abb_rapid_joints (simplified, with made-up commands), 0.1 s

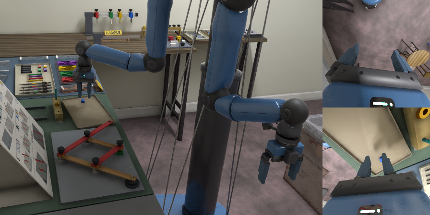R joints 46 -7 106 0 -99 80, 297 -438 859, 0 0 -100, 81 -58 0, 33. L joints 90 -10 123 0 -113 -20, 80 498 938, 0 0 -100, -94 34 0, 94. Torso joints 770. Base. Camera 925 1015 1604, -53 -72 -45, -82 56 7
T_ROB_R: MoveAbsJ [45.8,-7.1,106.1,0.2,-99.1,79.9], v10, fine, tool0;
T_ROB_R: g_MoveTo 33.4;
T_ROB_L: MoveAbsJ [90.0,-9.6,122.7,0.0,-113.1,-20.1], v10, fine, tool0;
T_ROB_L: g_MoveTo 94.0;
Set_torso [770.5];
Set_base [0.0,0.0,0.0];

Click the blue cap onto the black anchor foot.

T_ROB_R: MoveAbsJ [48.9,-4.6,102.6,-0.2,-97.9,76.4], v200, fine, tool0;
T_ROB_L: MoveAbsJ [90.0,-9.5,122.6,0.0,-113.1,-20.1], v10, fine, tool0;
Set_base [0.0,-0.2,0.0];
